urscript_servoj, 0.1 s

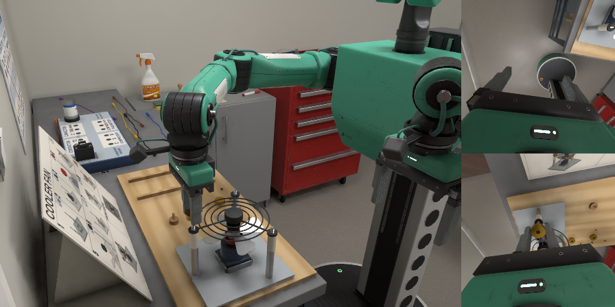R joints 97 -4 -92 50 -83 92 -127, 703 92 183, 0 0 -100, 1 -100 0, 29. L joints 112 73 -90 123 107 -104 52, 436 356 264, 0 0 -100, 0 -100 0, 110. Torso joints 620. Base. Camera 903 650 605, -41 -80 -44, -89 45 1
servoj([1.6920, -0.0773, -1.6110, 0.8671, -1.4481, 1.6022, -2.2102]) # right
rq_move(188) # right
servoj([1.9546, 1.2702, -1.5733, 2.1486, 1.8700, -1.8089, 0.9135]) # left
rq_move(0) # left
set_torso([0.620])
set_base([0.000, 0.000, 0.0000])

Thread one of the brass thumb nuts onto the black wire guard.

servoj([1.6852, -0.0769, -1.6150, 0.8705, -1.4522, 1.5947, -2.2071]) # right
rq_move(255) # right
set_base([0.000, 0.000, -0.0001])
